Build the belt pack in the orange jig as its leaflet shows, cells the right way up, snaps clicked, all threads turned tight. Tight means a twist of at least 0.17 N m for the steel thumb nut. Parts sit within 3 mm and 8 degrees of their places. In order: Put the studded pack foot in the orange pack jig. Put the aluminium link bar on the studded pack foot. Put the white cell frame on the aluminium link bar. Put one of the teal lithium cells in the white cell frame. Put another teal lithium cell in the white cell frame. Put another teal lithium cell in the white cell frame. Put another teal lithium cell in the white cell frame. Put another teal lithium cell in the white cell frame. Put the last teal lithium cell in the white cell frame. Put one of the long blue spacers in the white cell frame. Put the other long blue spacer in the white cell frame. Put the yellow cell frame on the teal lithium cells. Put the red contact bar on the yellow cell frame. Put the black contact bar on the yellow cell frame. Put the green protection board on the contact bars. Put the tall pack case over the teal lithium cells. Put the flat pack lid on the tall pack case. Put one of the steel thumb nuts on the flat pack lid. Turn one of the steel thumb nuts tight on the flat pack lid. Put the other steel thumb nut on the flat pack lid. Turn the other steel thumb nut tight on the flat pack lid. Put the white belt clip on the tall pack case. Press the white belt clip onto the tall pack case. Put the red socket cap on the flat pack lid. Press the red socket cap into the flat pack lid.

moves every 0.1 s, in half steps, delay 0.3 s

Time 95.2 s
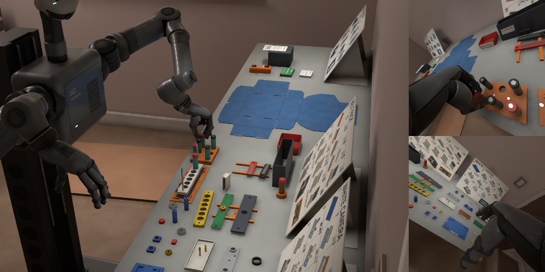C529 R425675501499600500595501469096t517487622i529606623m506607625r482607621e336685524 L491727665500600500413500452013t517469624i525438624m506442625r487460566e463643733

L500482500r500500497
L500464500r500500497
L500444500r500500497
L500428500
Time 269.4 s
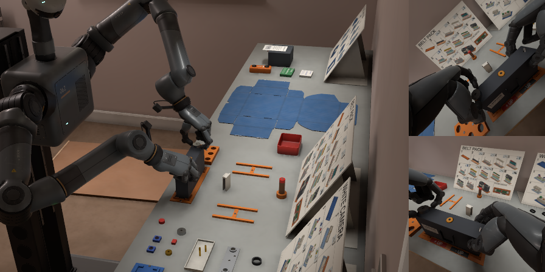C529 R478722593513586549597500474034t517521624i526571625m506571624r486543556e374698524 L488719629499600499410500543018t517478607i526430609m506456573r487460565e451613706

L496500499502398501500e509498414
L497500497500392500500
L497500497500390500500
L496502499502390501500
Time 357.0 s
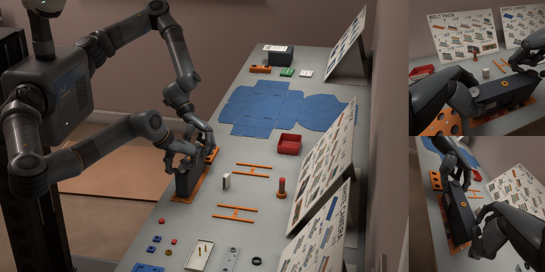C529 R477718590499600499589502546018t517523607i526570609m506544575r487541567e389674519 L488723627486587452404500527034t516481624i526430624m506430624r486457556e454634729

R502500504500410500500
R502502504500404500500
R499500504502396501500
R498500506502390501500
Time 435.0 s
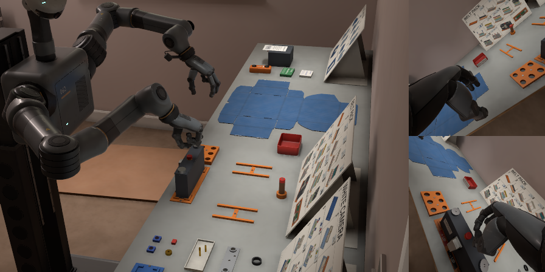C529 R482708608500600500597500525000t516540607i524551608m506544566r487542559e408666526 L493700698500600500404500529054t517488624i527418625m506418625r487460567e403644763

R487486469500496500500t501477505i503526505m500500505r500500505
R476490444500494500500t500484502m500500503r500500503
R468492422500492500500t500493500e416466460
R461492409500490500500t500497500i500501500e396456459
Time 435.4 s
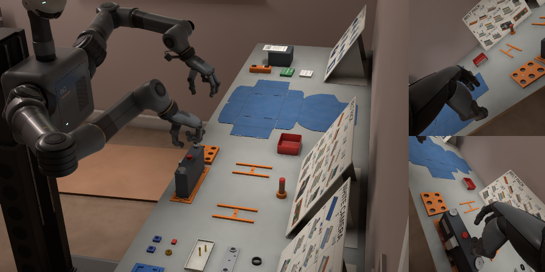C529 R482704607500600500597500525017t516524614i526570616m506544572r487541564e406664525 L493700699500600500404500529054t517488624i527418625m506418625r487460567e403644763

R459490402500490500500e386444469
R458490400500490500500
R460488400500490500500
R459488399499490502500
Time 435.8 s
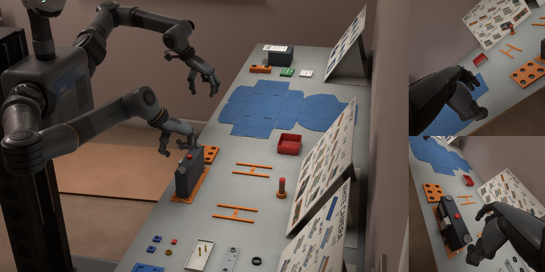C529 R474702589500600500595500532039t517509615i527584617m506544575r487541567e390657518 L493700698500600500404500529054t517488624i527418625m506418625r487460567e403642763

R457490398499490502500
R459490399499490502500
R459490399500490503500
R461490403502490501500
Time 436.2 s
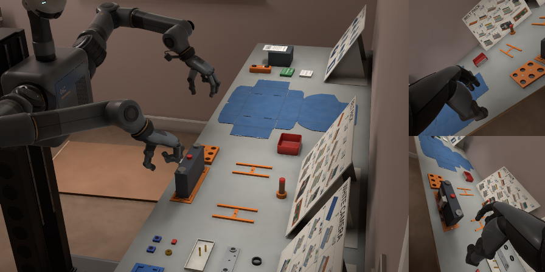C529 R467700570500600500593500538039t517509615i527584617m506544575r487541567e366644516 L493700698500600500404500529054t517488624i527418625m506418625r487460567e403644763

R462490407500490500500
R468494425499490502500
R476498444499492502500
R485510467
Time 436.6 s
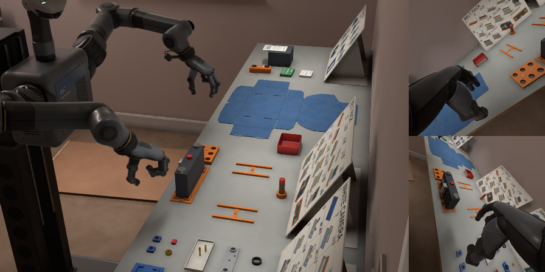C529 R457698547501600501589499545039t517509615i527584617m506544575r487541567e350634522 L493700698500600500404500529054t517488624i527418625m506418625r487460567e403644763

R493518484
R497514495
hold
hold
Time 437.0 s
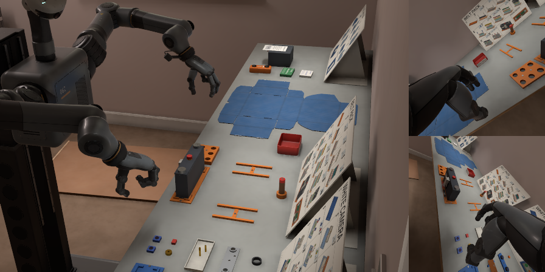C529 R452698536501600501587499549039t517509615i527584617m506544575r487541567e346632525 L493700698500600500404500529054t517488624i527418625m506418625r487460567e403644763

R500500500
hold
hold
hold
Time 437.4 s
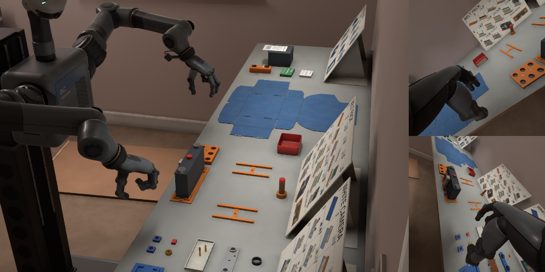C529 R452700536500600500587500549039t517509615i527584617m506544575r487541567e346632524 L493700698500600500404500529054t517488624i527418625m506418625r487460567e403644763

hold
hold
hold
hold
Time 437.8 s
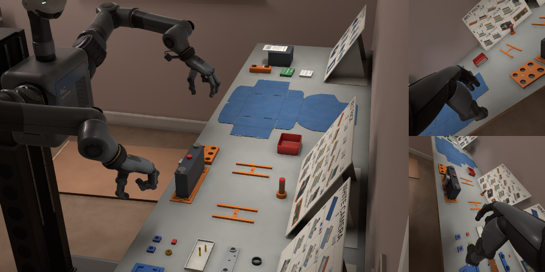C529 R452700536500600500587500549039t517509615i527584617m506544575r487541567e346632524 L493700698500600500404500529054t517488624i527418625m506418625r487460567e403644763

done
